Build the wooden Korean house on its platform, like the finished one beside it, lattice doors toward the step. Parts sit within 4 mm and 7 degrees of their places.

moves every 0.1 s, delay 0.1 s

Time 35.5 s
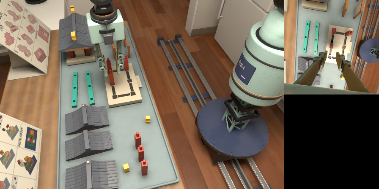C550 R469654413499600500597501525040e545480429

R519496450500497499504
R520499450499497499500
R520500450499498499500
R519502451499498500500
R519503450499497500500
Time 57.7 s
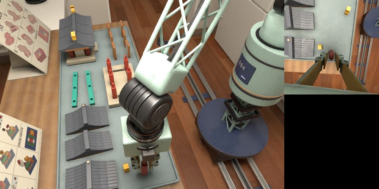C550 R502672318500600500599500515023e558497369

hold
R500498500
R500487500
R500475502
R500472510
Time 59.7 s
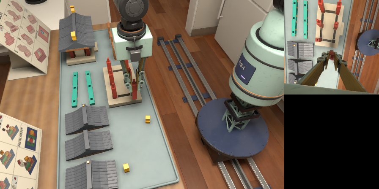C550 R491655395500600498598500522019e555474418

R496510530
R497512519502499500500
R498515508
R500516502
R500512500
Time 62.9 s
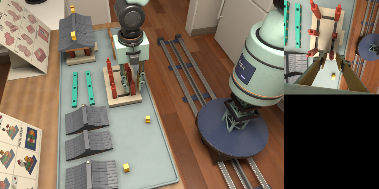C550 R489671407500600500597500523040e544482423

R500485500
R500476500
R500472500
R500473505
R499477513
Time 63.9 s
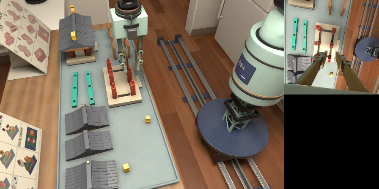C550 R488652422500600499597500524040e554470435

R494497548501499500500
R495500548501499500500
R494503548502499500500
R494505548502499500500
R495508547
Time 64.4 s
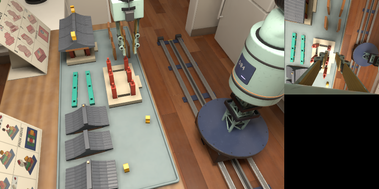C550 R484651448500600498597500526036e553470451

R495511547502499500500
R495514548
R495516545502499501500
R495515540
R496512530502499500500
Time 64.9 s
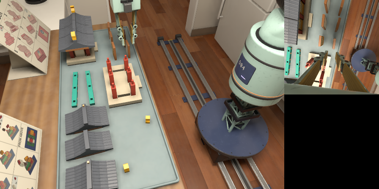C550 R481658475500600499596500528036e547476469

R497508521
R499504511
R500502504501500501500
hold
hold
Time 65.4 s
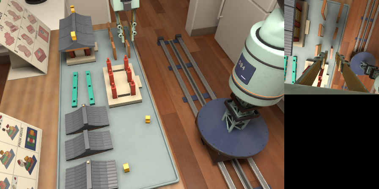C550 R480661483500600499596500529036e545478473

hold
R500504500
R500510500
R500517499
R500520499
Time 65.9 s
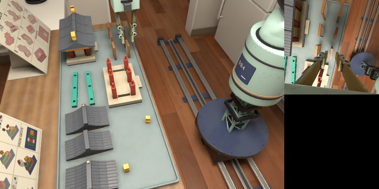C550 R480663483500600500596500529036e544479473

R500518499
R501515500
R500510500
R500506500500500500464
R500503500
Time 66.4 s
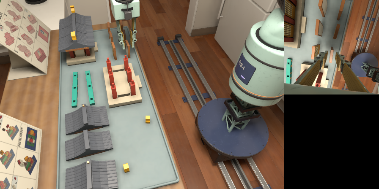C550 R480671483500600500596500529036e539485473

hold
hold
hold
hold
R500498500
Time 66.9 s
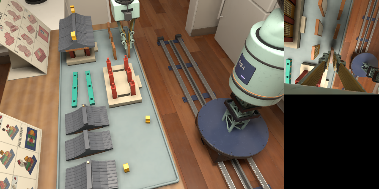C550 R480672483500600500596500529011e538485473

R500489500
R500477499500499500500
R501468493500496500500
R500464485500492500500
R499463475501486500500
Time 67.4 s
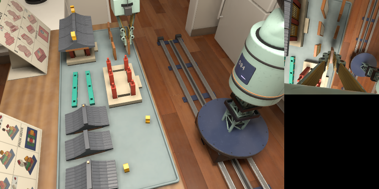C550 R480664482500600500595501531011e544480472

R499462467500482499500
R499463462500480499500
R499464461499479499500
R499469461499479499500
R499474462499479499500
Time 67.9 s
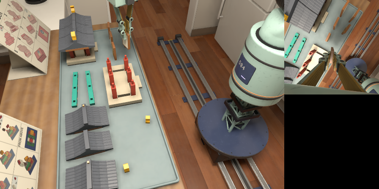C550 R480642463499600501577500563011e558466457

R498479461499479499500
R499483461498478499500
R499488461498478499500
R499490462499479500500
R499494461499479500500
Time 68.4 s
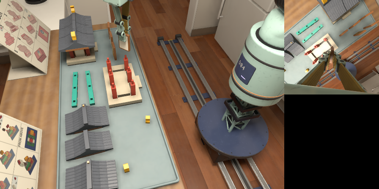C550 R480632442500600501546499589011e563463446

R499497461499479500500
R499501461498479500500
R499503462498479500500
R498506462499479500500
R499510462499480500500
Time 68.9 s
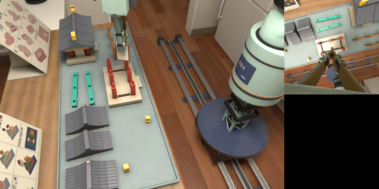C550 R480631423500600501512499599011e563464437

R499515466499482500500
R500519471498484500500
R500523479498488500500
R500529487499493500500
R499537494499497501500
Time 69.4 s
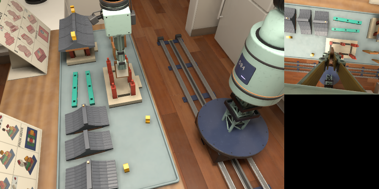C550 R479640406501600501480499598011e557470427

R500542499
R500542501
R500538501
R500527501
R501515500
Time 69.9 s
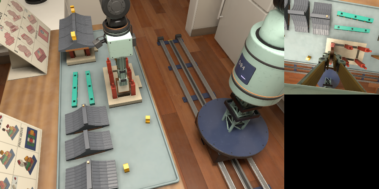C550 R479661405501600500477500597011e545480423

R501505500
R500502500
hold
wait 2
R500500501
R499501502
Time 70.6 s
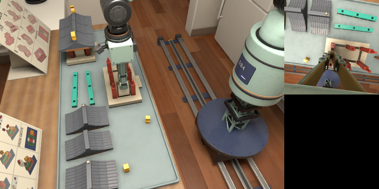C550 R479665405500600500477500597011e543483423

R499502502
R500504501
R500505500
R500505500
R500505500
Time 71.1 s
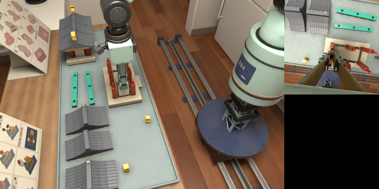C550 R479667405500600500477500597011e542484423

R500505500
R500505500
R500505500
R500505500
R500505500
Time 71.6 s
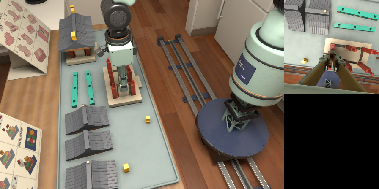C550 R479669405500600500477500597011e541485422

hold
hold
hold
R500500500500500500521
hold
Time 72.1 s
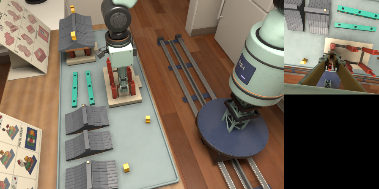C550 R479670405500600500477500597011e540486422

hold
hold
hold
hold
R500495500
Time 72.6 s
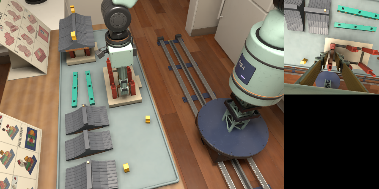C550 R479670405500600500477500597032e540486422

R500485500
R500476500
R500472500
R499474505500502499500
R497478513500506499500
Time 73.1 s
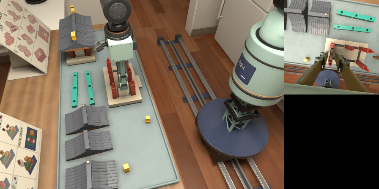C550 R479662405499600500477500597032e545481424

R494484525500511500500
R492488537500516500500
R490491546500520499500
R489494549500522499500
R488497549501522500500
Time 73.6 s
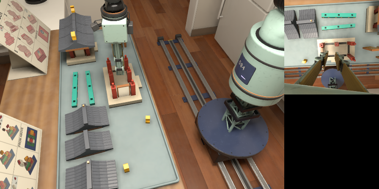C550 R476653420500600499501501600032e548476434

R489499548501521500500
R489501548501521500504
R489503549502522500500
R489505549502522500500
R489506548502521501500
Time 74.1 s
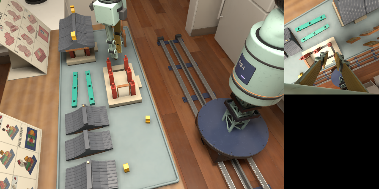C550 R470653447501600499541501591033e545477450

R489507548502521501500
R489507548501522501500
R488508549501522500500
R490508549502521500500
R489509548502521500500
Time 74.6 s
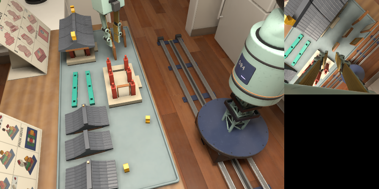C550 R463656473501600498574501567036e540482466

R489507548502521501500
R489507546502520501500
R491506540501518501500
R493504531501514501500
R495502521502509501500
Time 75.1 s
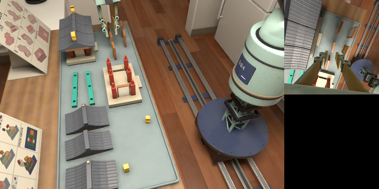C550 R458660497501600498594500535036e536489481

R498502511502505501500
R499501504
hold
R500499499501500500500
hold
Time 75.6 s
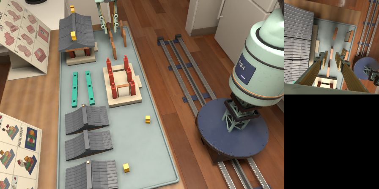C550 R456661504500600499597500526036e535491484

R500500500
R500503500
R500507500
R500513499
R501518499500501500500
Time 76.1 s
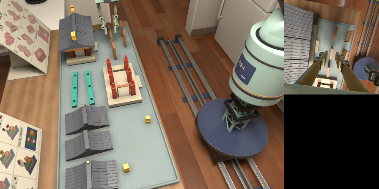C550 R456662504500600500597500526036e535491484

R501520499
R501518499
R500513499
R500508500
R500504500
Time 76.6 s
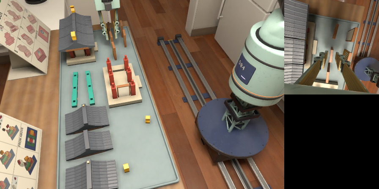C550 R457671503500600500597500525036e531496485

R500502500
hold
R500500500500500500464
hold
hold
hold
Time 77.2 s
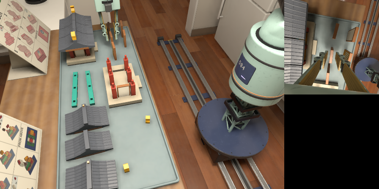C550 R457672503500600500597500525036e530497485

hold
hold
R500499500
R500491500
R500482500
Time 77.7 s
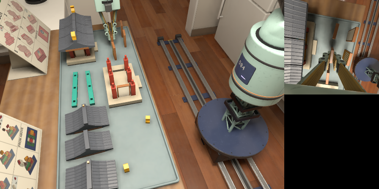C550 R457672503500600500597500525011e531496484

R500473500
R500468500
R500464500
R500462499
R501463492
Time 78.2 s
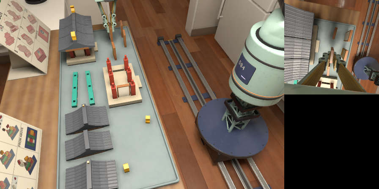C550 R457657503499600500597501525011e537488483

R502464482
R503468467
R504472456
R505477451
R505480451499501499500
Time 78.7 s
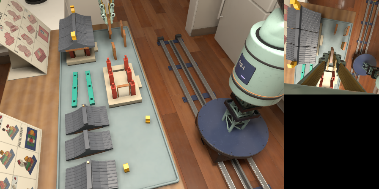C550 R458639490499600501597501525011e546477473

R504483451
R505485450
R505488450
R505490450
R505494451
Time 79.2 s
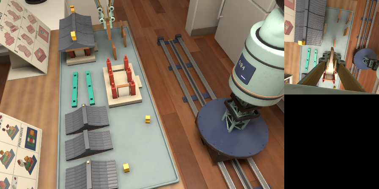C550 R461630463499600501597500524011e553471458

R505495451
R504498451
R505501450
R505504450499501500500
R505506451
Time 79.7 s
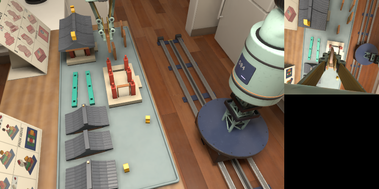C550 R464628436500600501597500524011e555469444

R504510456
R504514463
R503519474
R502524484
R500532493
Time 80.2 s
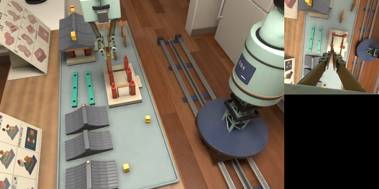C550 R466634415500600502597500523011e553472432

R500538498
R499541500
R499541500
R500537501
R501532501
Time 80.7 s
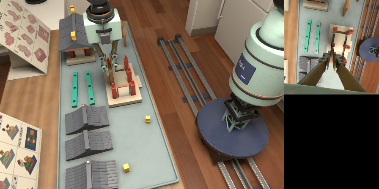C550 R466654413501600500597499523011e543482429

R501521500
R500511500
R500504500
hold
hold
